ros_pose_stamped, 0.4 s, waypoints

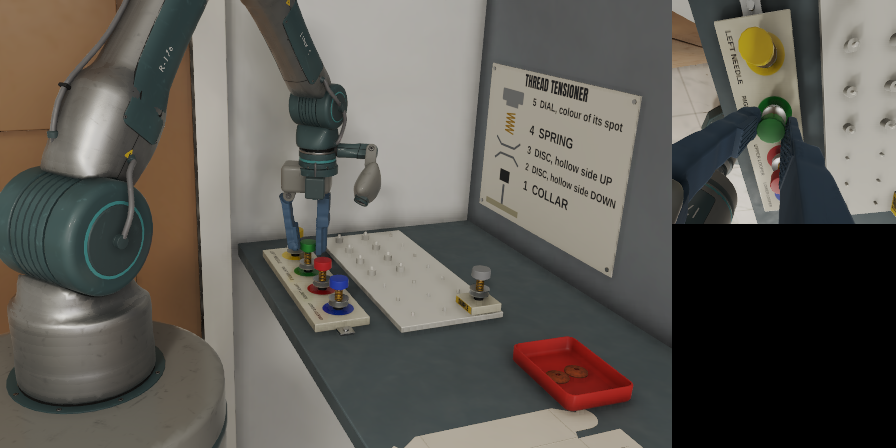R 539 -83 63, 0 0 -100, 26 -96 0, 27. Base. Camera -549 -507 517, 89 32 -33, 34 -94 2
pose: {position: {x: 0.5388, y: -0.0834, z: 0.0630}, orientation: {x: 0.991, y: 0.134, z: 0.001, w: 0.001}}
gripper: {position: 0.0273}
base: {forward: 0.0000, left: 0.0000, turn_left: 0.000}

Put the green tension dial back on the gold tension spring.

pose: {position: {x: 0.5372, y: -0.0827, z: 0.0627}, orientation: {x: 0.999, y: 0.047, z: 0.000, w: 0.001}}
gripper: {position: 0.0005}
base: {forward: 0.0002, left: 0.0000, turn_left: 0.000}
